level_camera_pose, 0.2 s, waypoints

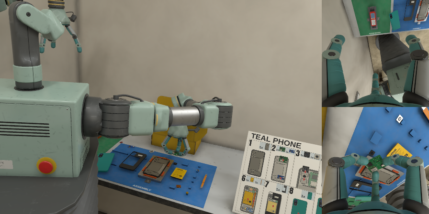R 115 609 1102, 0 99 -10, -29 -10 -95, 35, tips 0 -26 132, 22 13 132, -22 13 132. L -398 171 1110, 0 100 0, 100 0 7, 142, tips 0 82 147, 71 -41 147, -71 -41 147. Base. Camera 666, 2 33 94, 100 -7 0
R529652526500599490471490405035t500500500i500500500m500500500 L401543528500600500600500507142t500500500i500500500m500500500 B500500500

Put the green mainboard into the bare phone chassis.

R518653525500600497506497400020t500502499i497500499m504497498 L400543528
